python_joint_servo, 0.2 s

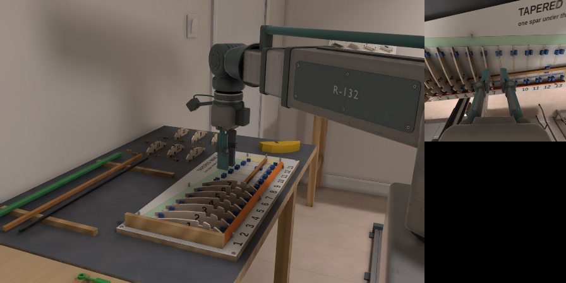R joints 39 90 54 52 0 -90 -32, 488 -357 73, 0 1 -100, -12 -99 -1, 20. Torso joints 659. Camera 171 502 397, 36 -89 -29, -92 -39 2
arm.servo_j([0.686, 1.573, 0.054, 0.052, 0.005, -1.579, -0.564])
arm.gripper.move(0.020)
torso.move(0.659)

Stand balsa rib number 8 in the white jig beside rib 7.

arm.servo_j([0.696, 1.579, 0.071, 0.069, 0.006, -1.585, -0.360])
